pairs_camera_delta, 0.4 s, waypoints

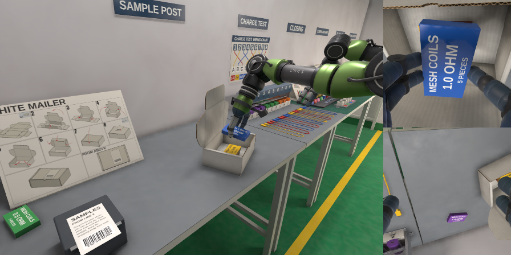R 495 -109 892, -41 85 33, -63 -1 -77, 113, tips 0 -66 145, 12 64 147, -12 65 147. L 165 9 779, -9 75 66, -60 48 -64, 47, tips 0 31 145, 12 -34 146, -12 -33 147. Base. Camera 432, 0 -93 -37

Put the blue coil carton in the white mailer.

R: position x=+1 y=+0 z=+1 rotation rx=+0.0 ry=+0.0 rz=+0.0 grip=+1 thumb thumb_x=+0 thumb_y=+0 thumb_z=+0 index index_x=+0 index_y=+1 index_z=+0 middle middle_x=+0 middle_y=+0 middle_z=+0 | L: position x=+1 y=+9 z=+43 rotation rx=-4.3 ry=+0.9 rz=-1.3 grip=-15 thumb thumb_x=+0 thumb_y=-13 thumb_z=-3 index index_x=+0 index_y=+8 index_z=-1 middle middle_x=+0 middle_y=+14 middle_z=-3 | base forward=+0 left=+0 turn_left=+0.0
